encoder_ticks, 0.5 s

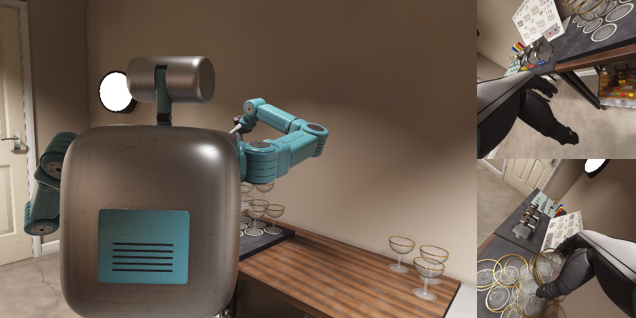R joints 106 45 -77 90 86 -73 17, 578 -199 351, 0 0 -100, 87 50 0, 74, tips 16 2 125, 22 91 126, 4 92 125. L joints 39 35 -68 142 9 -107 74, 347 115 91, 0 0 -100, -100 0 0, 88, tips 15 5 124, 21 -98 125, 4 -98 125. Torso joints 311. Base. Camera -766 -152 555, 99 -4 -16, -4 -100 4
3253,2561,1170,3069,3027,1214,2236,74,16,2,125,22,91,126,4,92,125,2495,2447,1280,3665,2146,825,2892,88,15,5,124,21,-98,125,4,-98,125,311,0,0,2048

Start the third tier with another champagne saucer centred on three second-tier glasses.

3248,2559,1145,3092,2997,1251,2256,60,17,20,125,21,78,126,4,86,125,2494,2448,1279,3663,2144,828,2892,88,15,5,124,21,-98,125,4,-98,125,312,0,0,2048
